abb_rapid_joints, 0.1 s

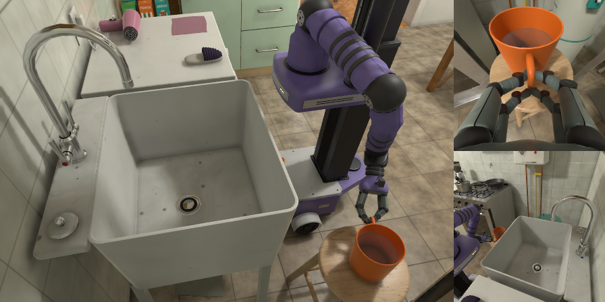R joints -97 94 23 104 35 -81 78, -46 479 -2, 30 76 -58, 93 -37 0, 0, tips 19 -3 145, 18 10 145, -18 9 147, -18 -4 145. Torso joints 501. Camera 510 944 923, -11 -69 -72, -98 18 -2
MoveAbsJ [-96.6,93.7,23.5,103.5,34.8,-81.4,77.9], vmax, fine, tool0;
g_MoveTo 0.0;
Set_thumb [19.1,-3.1,145.3];
Set_index [18.4,10.2,144.9];
Set_middle [-18.4,9.1,147.4];
Set_ring [-18.4,-4.0,144.5];
Set_torso [501.0];

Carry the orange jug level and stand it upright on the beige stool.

MoveAbsJ [-97.2,94.4,23.2,103.1,34.4,-83.4,78.8], vmax, fine, tool0;
Set_thumb [18.4,27.5,121.9];
Set_index [18.4,-29.3,114.6];
Set_middle [-18.4,-38.1,107.4];
Set_ring [-18.4,36.7,110.3];
